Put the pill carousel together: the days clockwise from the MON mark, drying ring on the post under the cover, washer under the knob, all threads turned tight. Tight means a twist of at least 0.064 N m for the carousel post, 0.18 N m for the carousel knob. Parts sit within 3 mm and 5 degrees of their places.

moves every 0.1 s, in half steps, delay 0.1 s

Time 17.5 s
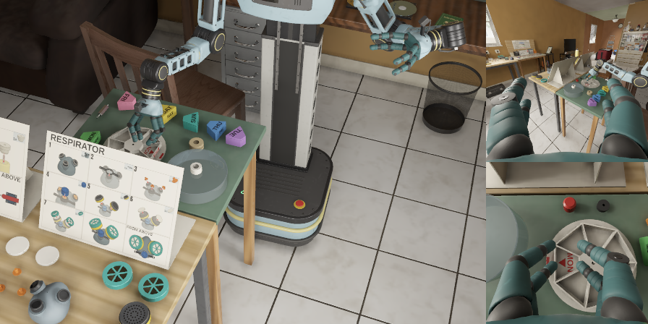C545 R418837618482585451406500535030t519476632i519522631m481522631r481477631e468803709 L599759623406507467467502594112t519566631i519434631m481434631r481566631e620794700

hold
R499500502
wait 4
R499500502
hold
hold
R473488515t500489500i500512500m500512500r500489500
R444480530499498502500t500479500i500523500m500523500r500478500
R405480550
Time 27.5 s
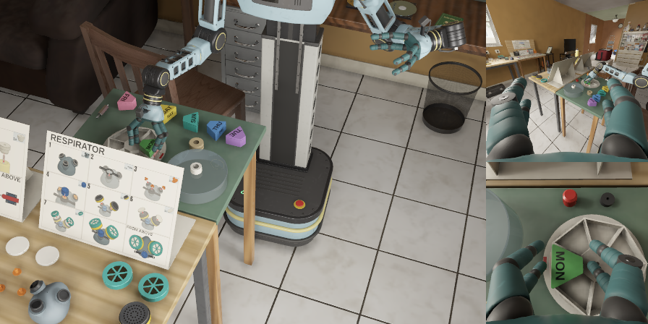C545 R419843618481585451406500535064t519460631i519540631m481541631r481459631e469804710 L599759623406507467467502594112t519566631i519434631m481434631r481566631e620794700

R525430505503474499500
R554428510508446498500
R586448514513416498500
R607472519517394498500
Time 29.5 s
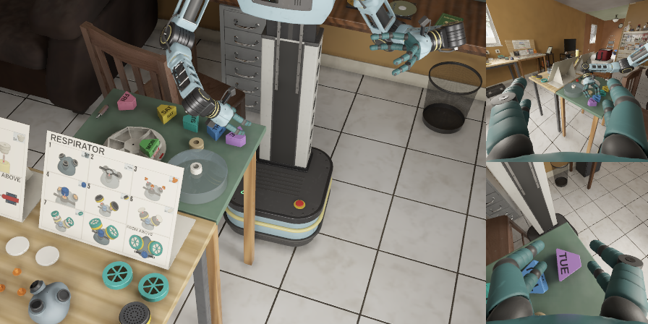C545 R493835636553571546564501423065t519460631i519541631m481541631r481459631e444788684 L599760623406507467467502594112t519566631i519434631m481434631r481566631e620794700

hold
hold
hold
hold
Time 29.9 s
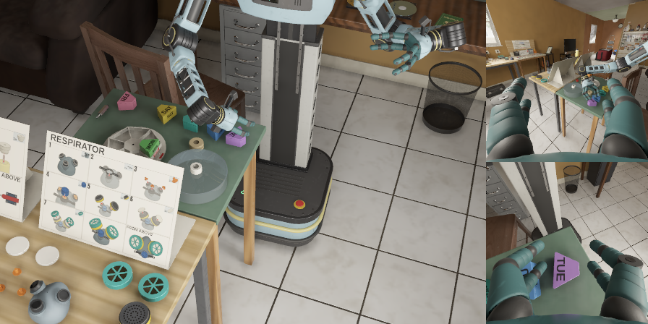C545 R495836636552568552570501429065t519460631i519541631m481541631r481459631e446787681 L599759623406507467467502594112t519566631i519434631m481434631r481566631e620794700

R495518502498502499500t500501500i500499500m500499500r500501500
R492538502
R492550502
R494548503498502499500
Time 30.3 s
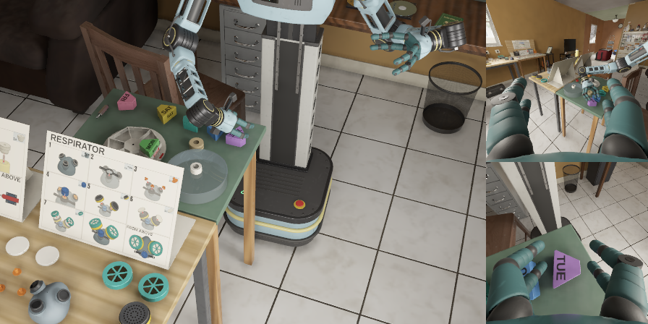C545 R494840636552568551570500428064t519460631i519540631m481540631r481460631e446787681 L600759623406507467467502594112t519566631i519434631m481434631r481566631e620794700

R496532502
hold
hold
hold
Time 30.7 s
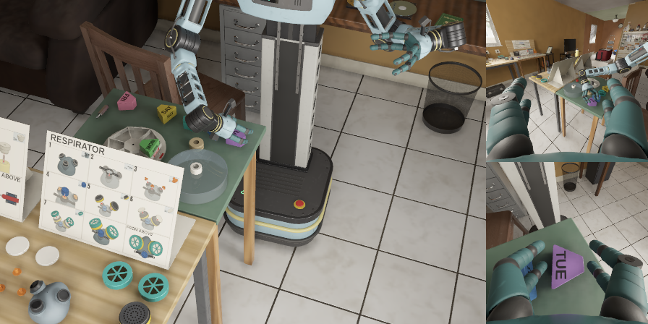C545 R494845636553568551569499428063t519460631i519540631m481540631r481460631e448788681 L599759623406507467467502594112t519566631i519434631m481434631r481566631e620794700

R499500502
hold
Rt500512500i500488500m500488500r500512500
hold
Rt500512500i500488500m500488500r500512500
Rt500501500i500498500m500498500r500502500
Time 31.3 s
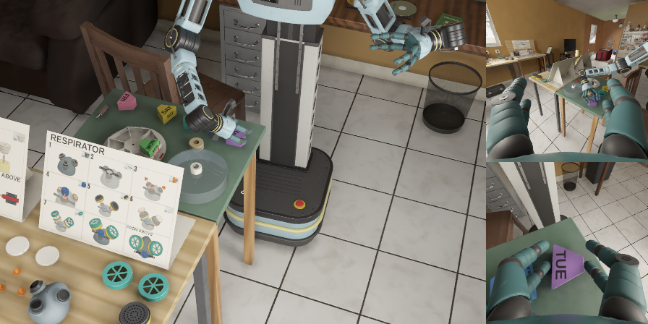C545 R494845636553568550569499428047t519469631i519532631m481533631r481467631e448788681 L599759623406507467467502594112t519566631i519434631m481434631r481566631e620794700

Rt500502499i500495499m500493498r500507498
Rt500505499i500490498m500487497r500513497
R499482502t500508498i500486497m500483496r500517496
R497450501i500490497
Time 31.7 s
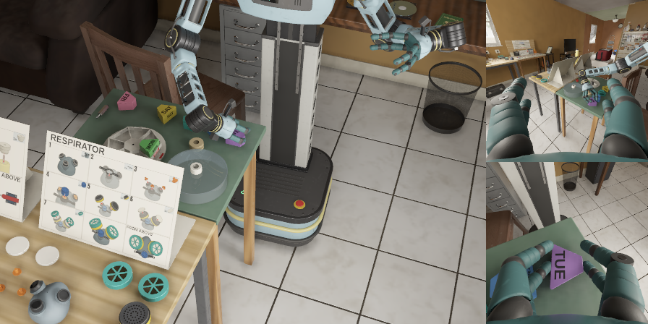C545 R494845636553568550569499428035t519474630i519525630m481531631r481469631e448788681 L599759623406507467467502594112t519566631i519434631m481434631r481566631e620794700

R483422497500518500500
R459410491500550500500
R433424485501582498500
R415448480501606498500
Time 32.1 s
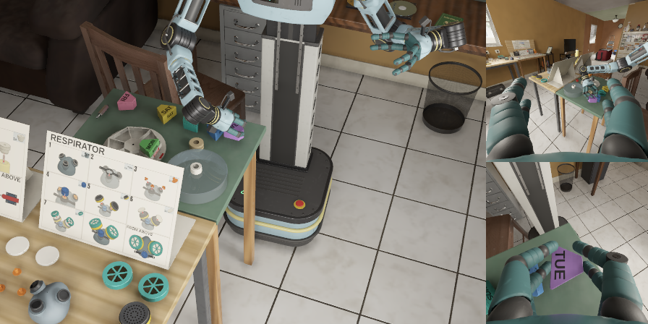C545 R492836635557569545563499422019t519480629i519515628m481530631r481469631e443787684 L600760623406507467467502594112t519566631i519434631m481434631r481566631e620794700

R405472476502618497500
R403488473502622497500
R401496472501624498500
R401500472501624498500
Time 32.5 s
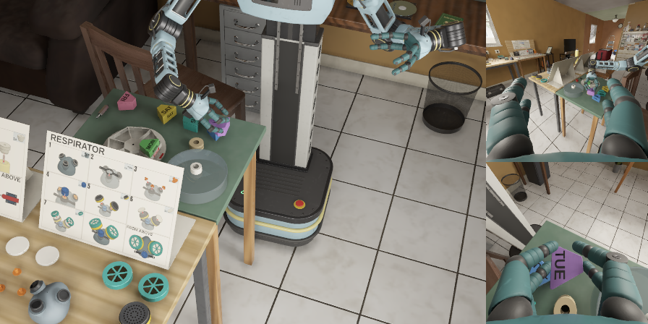C545 R478829631573568505507500400019t519480629i519515627m481530631r481469631e431788704 L599759623406507467467502594112t519566631i519434631m481434631r481566631e620794700

R400500473498626499500
R400500473498626499500
R400498473498626499500
R400498473498626499500
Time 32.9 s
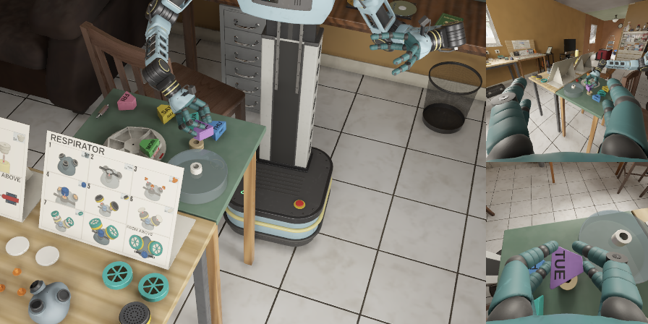C545 R462829625559569458441500419019t519480629i519515627m481530631r481469631e428786725 L599759623406507467467502594112t519566631i519434631m481434631r481566631e620794700

R401498472498624499500
R401498472497626501500
R400498473497626501500
R399498475497628501500
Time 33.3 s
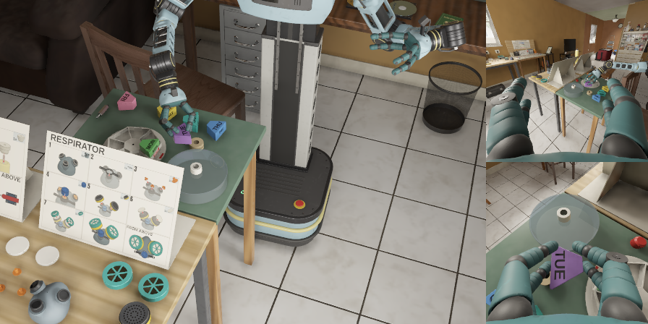C545 R446830620520569430403501474019t519480629i519515627m481530631r481469631e436790734 L599759624406507467467502594112t519566631i519434631m481434631r481566631e620794700

R398498477499630502500
R398500477501630503500
R401500476501630503500
R404502478501626503500e609510348
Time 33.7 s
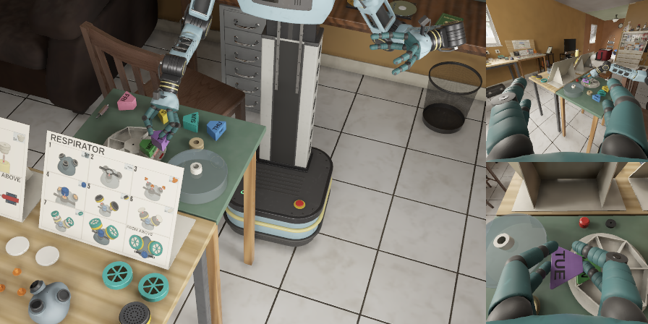C545 R428829615470568433409501542019t519480629i519515627m481530631r481469631e460802726 L599759624406507467467502594112t519566631i519434631m481434631r481566631e620794700

R418502479501616503500e571490350
R432506482501598503500
R452506487501570503500
R473506494499540502500
